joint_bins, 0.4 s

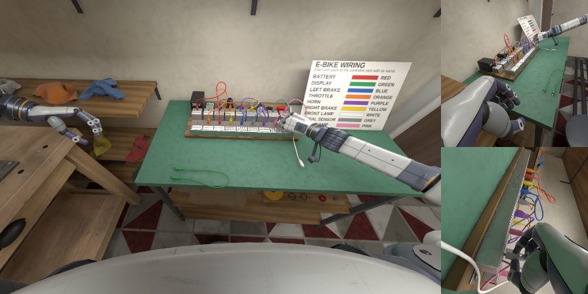R joints 38 72 -59 103 15 -1 -11, 622 -336 74, 89 -15 -43, 23 97 13, 0, tips 15 35 106, 19 56 108, 7 45 63, -10 43 56, -23 42 51. L joints 76 79 -76 78 142 -84 -45, 465 407 180, -33 -44 -83, -63 76 -15, 24, tips 15 -28 124, 21 -66 125, 4 -66 125, -12 -67 122, -27 -69 109. Torso joints 674. Base. Camera 123 -3 538, 61 -3 -79, -5 -100 0

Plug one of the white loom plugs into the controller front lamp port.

125 127 131 128 127 128 128 1 129 129 128 128 127 127 128 128 128 128 128 128 128 128 128 128 128 128 128 128 128 128 62 128 128 128 128 128 128 128 128 128 128 128 128 128 128 128 128 128 128 128
